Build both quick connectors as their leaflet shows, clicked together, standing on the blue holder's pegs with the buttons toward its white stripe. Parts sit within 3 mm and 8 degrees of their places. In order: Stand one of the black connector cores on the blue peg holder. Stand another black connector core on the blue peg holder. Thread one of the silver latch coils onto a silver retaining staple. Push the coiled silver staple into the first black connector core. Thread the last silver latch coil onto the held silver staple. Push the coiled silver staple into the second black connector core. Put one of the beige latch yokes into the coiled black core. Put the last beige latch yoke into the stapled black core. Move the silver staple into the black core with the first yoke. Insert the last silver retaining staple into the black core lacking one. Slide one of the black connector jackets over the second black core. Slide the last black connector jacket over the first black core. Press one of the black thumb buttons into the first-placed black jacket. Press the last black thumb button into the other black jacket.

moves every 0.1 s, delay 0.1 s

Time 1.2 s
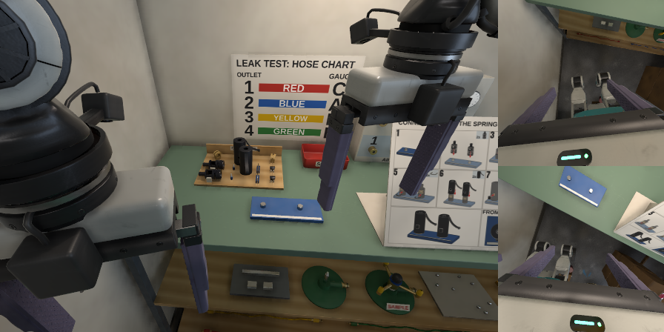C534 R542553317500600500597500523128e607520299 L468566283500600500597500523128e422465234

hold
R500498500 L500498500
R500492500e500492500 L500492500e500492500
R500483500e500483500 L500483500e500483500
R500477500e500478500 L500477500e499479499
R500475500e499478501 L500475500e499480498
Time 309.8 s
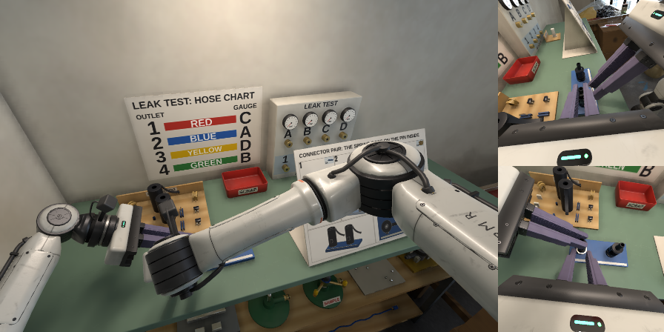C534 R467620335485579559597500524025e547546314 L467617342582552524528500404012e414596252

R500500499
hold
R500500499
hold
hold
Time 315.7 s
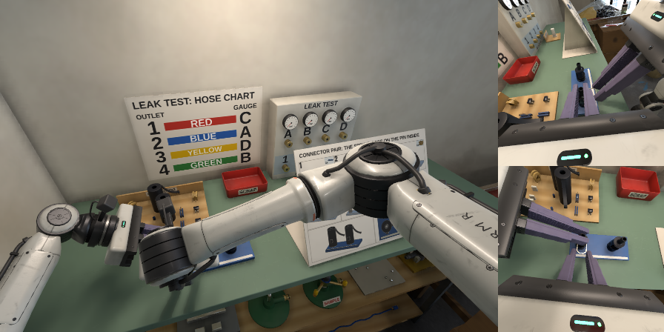C534 R467622332489584553598500520025e545546313 L467617342582552524528500404012e414596252

hold
hold
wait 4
R499500500
hold
hold
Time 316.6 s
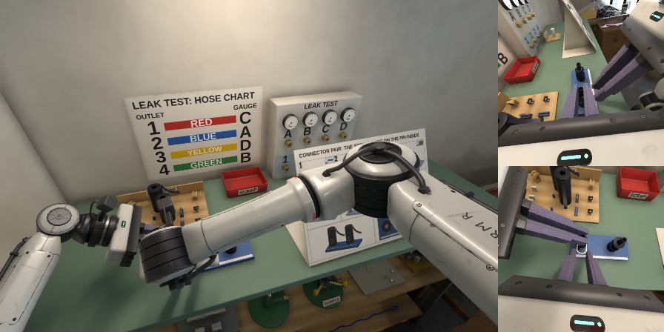C534 R467622333489584553598500521025e545546313 L467617342582552524528500404012e414596252

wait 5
R500499501
hold
R500500501
R500500501
R500500501
R500500501
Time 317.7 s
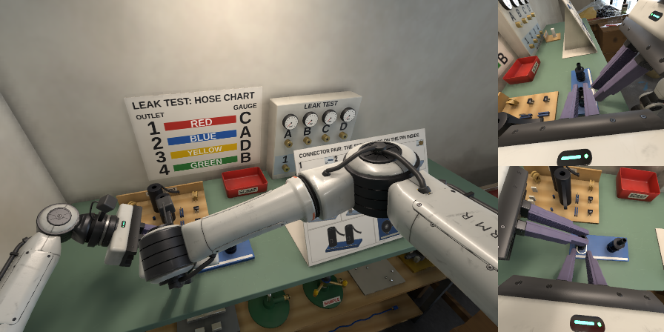C534 R467621333489584553598500520025e545545313 L467617342582552524528500404012e414596252

R500500501
hold
hold
hold
hold
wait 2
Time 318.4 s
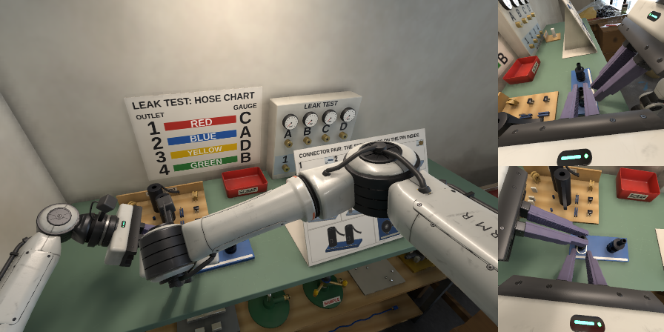C534 R467621333489584553598500520025e545545313 L467617342582552524528500404012e414596252

hold
R500500501
hold
R499500501
R499500501
hold
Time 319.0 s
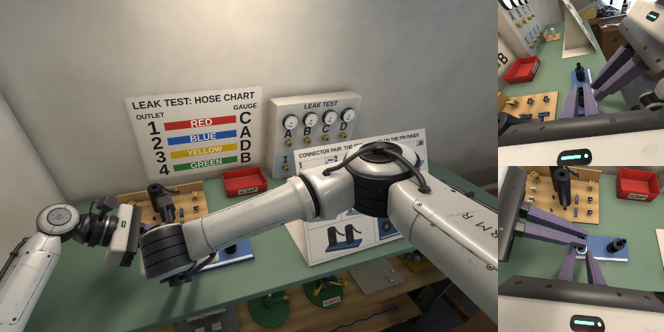C534 R467621334489584553598499520025e545545313 L467617342582552524528500404012e414596252

hold
hold
hold
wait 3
R500500501
hold
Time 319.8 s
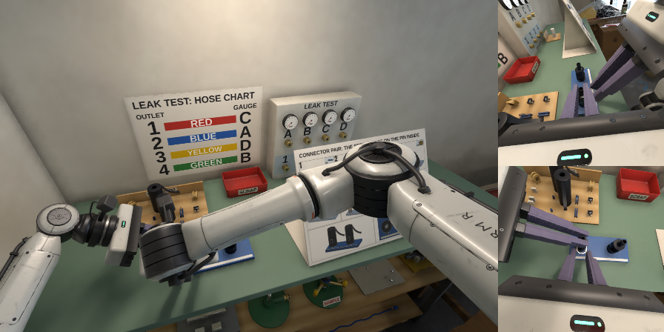C534 R467621334489584553598500520025e545545313 L467617342582552524528500404012e414596252

hold
hold
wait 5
R500501500502500500500
R500501500503500501500
R500500499504500501500
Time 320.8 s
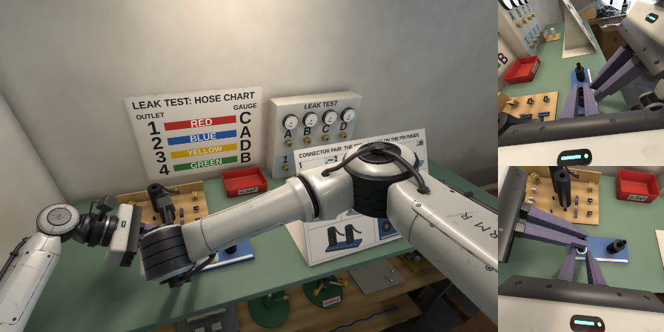C534 R467622334489583554598499521025e545546313 L467617342582552524528500404012e414596252

R500500500504500501500
R500500500504500501500
R500500500504500501500
R500500500504500501500
R500500500504500501500
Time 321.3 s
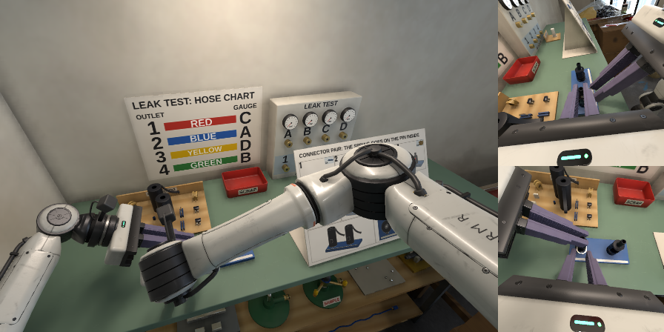C534 R467622334487578561598500520025e544546313 L467617342582552524528500404012e414596252

hold
hold
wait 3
R500500500499500500500
R500500500497500499500
R500500500496500499500
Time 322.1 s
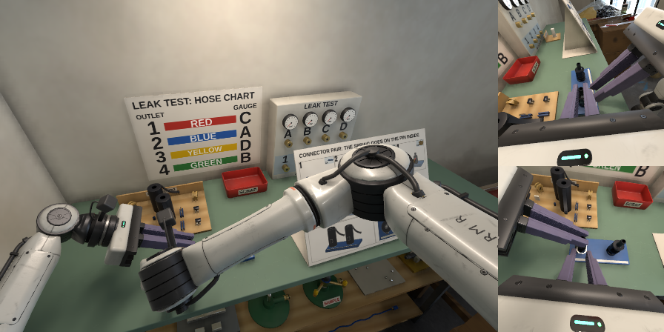C534 R467622334487578562598500521025e544546313 L467617342582552524528500404012e414596252

R500500500496500499500
R500500500497500499500
R500500500497500500500
R500500500497500500500
R501500500497500499500
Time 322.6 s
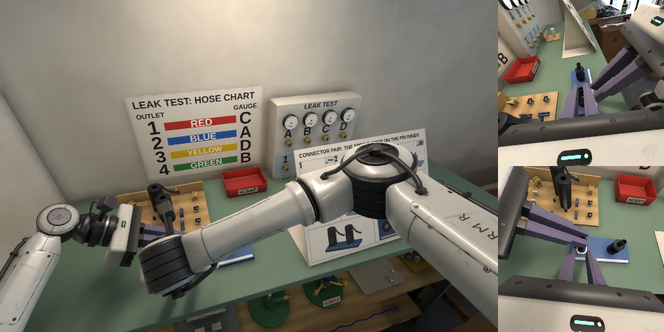C534 R467622334488582556598500521025e545546313 L467617342582552524528500404012e414596252

R500500499498500499500
hold
hold
hold
hold
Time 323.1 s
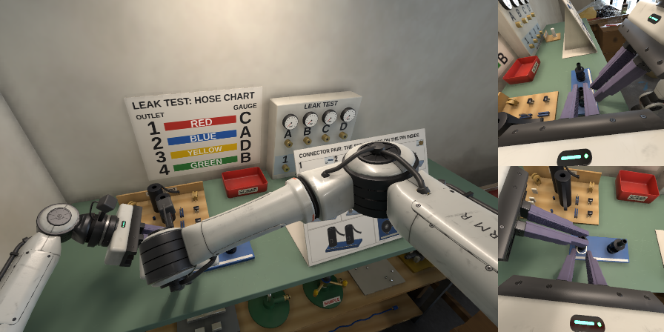C534 R467622334489583554598500521025e545546313 L467617342582552524528500404012e414596252

hold
hold
hold
hold
hold
R501500499
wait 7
R500499500
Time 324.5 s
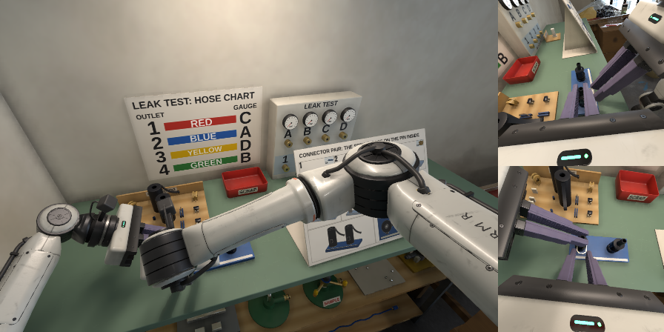C534 R467622334489583554598500521025e545546313 L467617342582552524528500404012e414596252

hold
hold
hold
R500500499
hold
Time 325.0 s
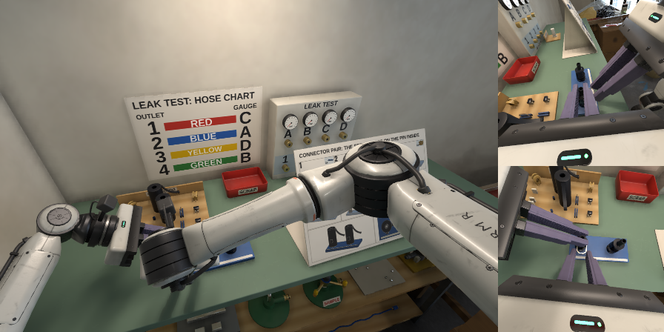C534 R467622334489583554598500521025e545545313 L467617342582552524528500404012e414596252

hold
hold
hold
hold
hold
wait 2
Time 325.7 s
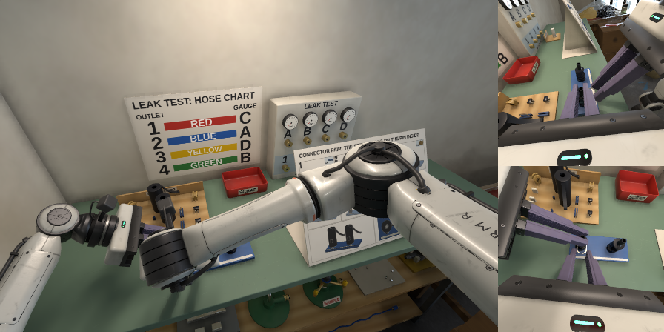C534 R467622333489583554598500521025e545545313 L467617342582552524528500404012e414596252

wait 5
L500500500500500500515
L500500500500500500505
hold
hold
L500500500500500500493
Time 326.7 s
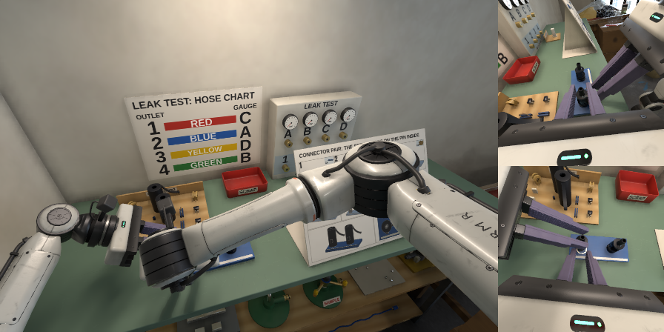C534 R467622333489583554598500521025e545545313 L467617342582552524528500404027e414596252

hold
hold
hold
L499500500
L497500500500500500497
